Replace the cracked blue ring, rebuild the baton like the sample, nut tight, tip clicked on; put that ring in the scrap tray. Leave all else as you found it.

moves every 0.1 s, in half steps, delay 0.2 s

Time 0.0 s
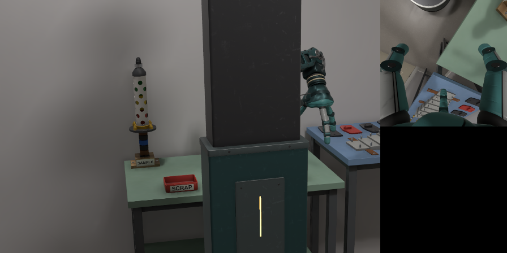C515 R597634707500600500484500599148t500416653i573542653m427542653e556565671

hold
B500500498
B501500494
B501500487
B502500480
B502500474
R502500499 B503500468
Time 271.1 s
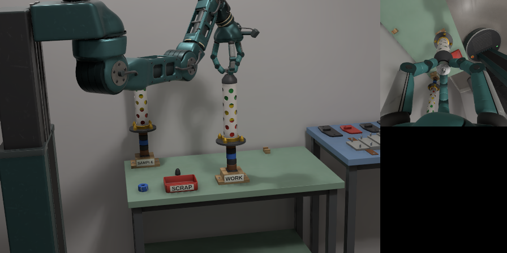C515 R527582729500600500425500434026t500478652i518510652m481511652e488569677

R500500500501560502500t500517492i479488488m521488488
R500498500500582500500t500515493
R499498498499592498500m519489489
R497498499499586498500
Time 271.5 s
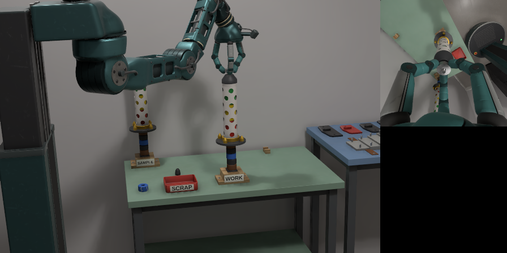C515 R528583729499600500409499458023t500480651i517510651m483510651e485566679

R500498500500574500500
R500498500500564500500t500512495i484491492m515491492
R499498498500544500500t500505498i494496497m506497497
R499498498499524498500t500499500i501500500m499500500
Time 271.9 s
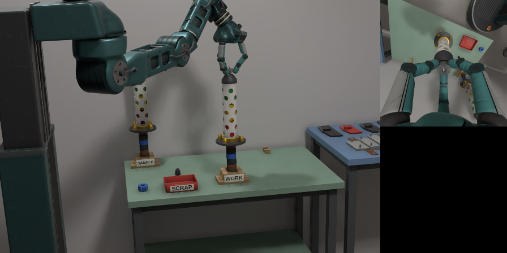C515 R528583729499600500401499515023t500480651i517510651m483510651e482552680

R499498498500506500500t500499500
R500500500500492500500t500498500i501501500m499501500
R500500500500464500500t500498500i501501500m499501500
R500500500500438500500t500495500i504502500m496502500
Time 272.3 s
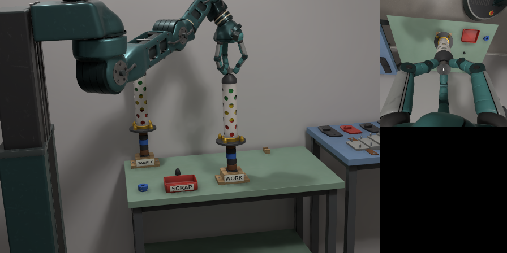C515 R527582729500600500405500530027t500478652i519511652m481511652e482548680

R499502498500420500500i505503500m495503500
R502500499500412500500t500500501i500500501m500500501
R502500499500410500500t500504501i497498501m503498501
R502500499500412500500
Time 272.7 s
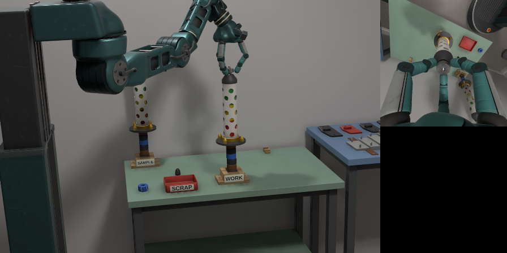C515 R527582729500600500401500484036t500473652i523513652m478513652e484564679

R501500497500434500500t500502499i498499499m503498499
R500500500500464500500t500508497i491495496m509495496
R500498500501490502500t500501500i499500500m501500500
R500500500501506502500t500505498i493496497m507496497
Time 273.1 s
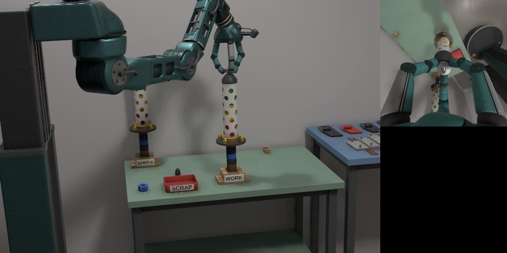C515 R528582729500600500424500435026t500478652i518511652m482511652e488569677

R499500498500532500500t500511495i486492493m515492492
R500500500500562500500t500515493i482489490m519489489
R498498501500584500500t500514494i483490491m517490491
R500498500500592500500
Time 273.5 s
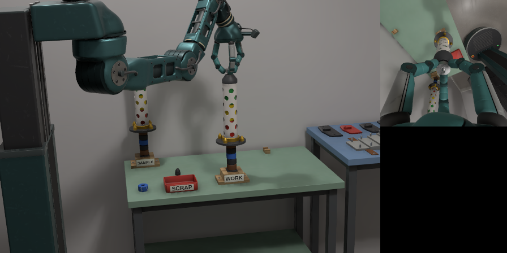C515 R527583729500600500416500446024t500479652i517510651m483510652e486567678

R500498500499584498500t500513494i485491491
R500498500499574498500t500512495i485491492m515491492
R500498500500562500500t500509496i489494494m511493494
R499498498500542500500t500503499i496498499m504498499
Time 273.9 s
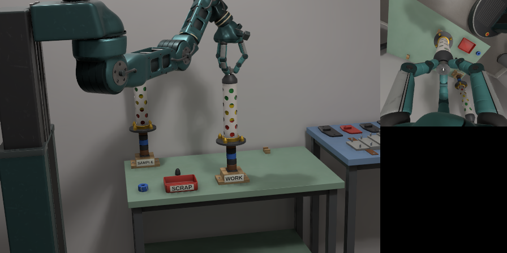C515 R527583729500600500401500511023t500479652i517510651m483510652e482556680

R499498498500522500500t500499500i501500500m499500500
R499498498500504500500t500499500
R500500500500490500500t500498499i501501499m499501499
R500500500500462500500t500498500i502501500m498501500
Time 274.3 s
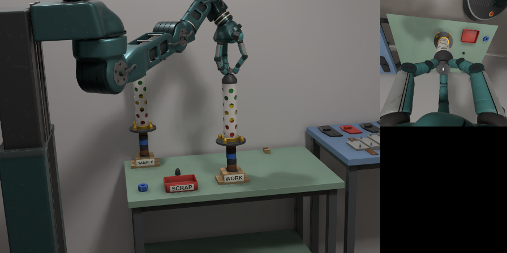C515 R527582729500600500405500531027t500478652i518510652m482511652e482547680

R500500500500436500500t500495500i505503500m495503500
R501502497500420500500i505503501
R502502499500412500500t500501501i500500501m501500501
R502500499500410500500t500504501i497498501
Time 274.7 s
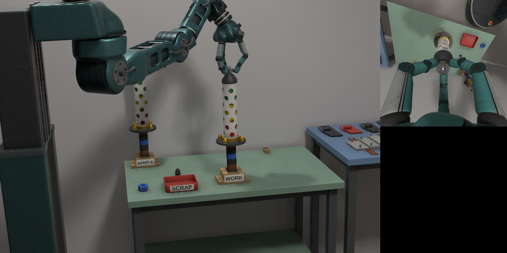C515 R527582730500600500400500499034t500474652i521512652m478512652e483561680

R502498499500414500500t500504500m504498500
R501500497500438500500i497498499m503498499
R500500500501466502500t500508497i491495496m510495496
R500500500501490502500t500513495i484491492m516491492
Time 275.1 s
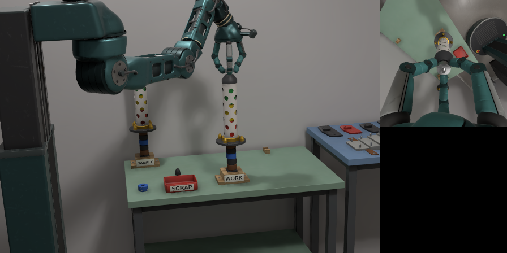C515 R528582729500600499419500441030t500477653i520511653m480511653e487569677

R500498500500508500500t500517492i479488488m521488488
R497498499500536500500t500515493i481489489m519489489
R498498501500564500500t500513494i483490491m517490491
R500498500500584500500t500512495i485491492m515491492
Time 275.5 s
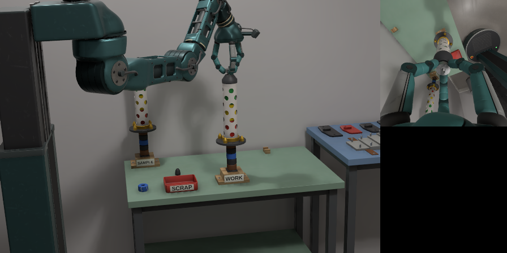C515 R527583729500600500418499442023t500480652i517510652m483510651e487568677

R500498500500592500500t500511495i486492492m514492492
R500498500499584498500t500510495i487492493m513492493
R500498500499572498500
R500498500500560500500t500507497i491495496m509495496
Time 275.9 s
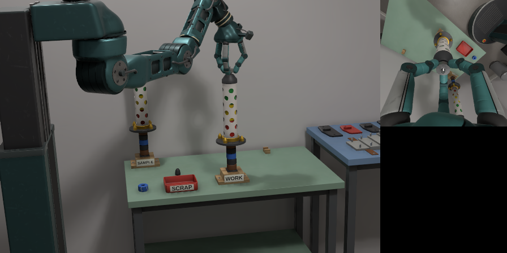C515 R527583729499600500400499493023t500479652i517510652m483510652e483559680

R499498498500542500500t500502499i497498499m503498499
R499498498500522500500t500499500i501500500m499500500
Rt500499500i501501500m499501500
Rt500499500i501501500m499501500
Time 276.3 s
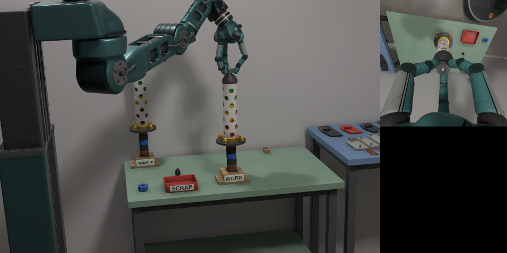C515 R527582729499600500405500530025t500478652i518510652m483510652e482546680

Rt500498500i502501500m498501500
Rt500495500i505503500m495503500
Rm495503500
Ri504502500
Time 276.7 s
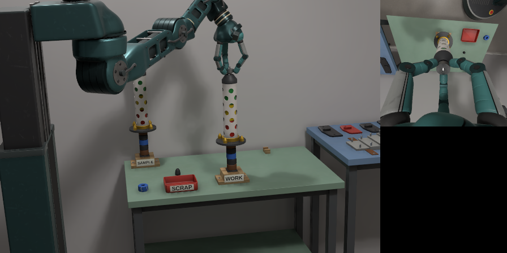C515 R527582729499600500405500531032t500475652i521512652m479512652e481545680

Rt500498500m498501500
R500500500500498500500
R500500500500492500500
R500500500500470500500
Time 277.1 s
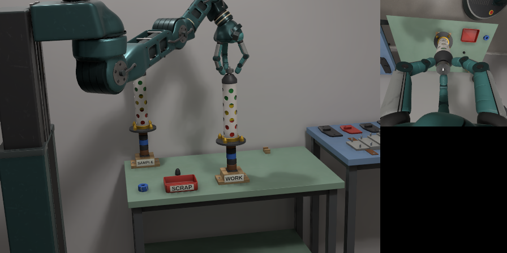C515 R527582729499600500405500531040t500471652i524514652m476514652e482546680

R500500500500444500500
R500502500500424500500m499500500
R502500499500412500500
R501498497500408500500t500504500i496498500m504498500
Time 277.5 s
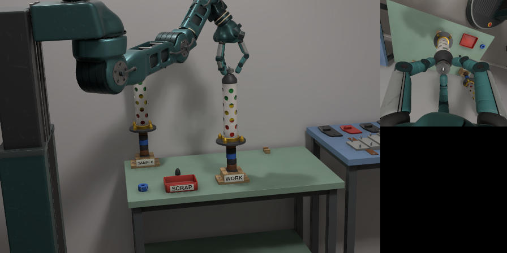C515 R527582730499600500400499496041t500471652i525514652m476514652e483560680

R501498497500410500500
R501500497500430500500i496498500m504498500
R500500500500460500500t500504500i496498500m504498500
hold
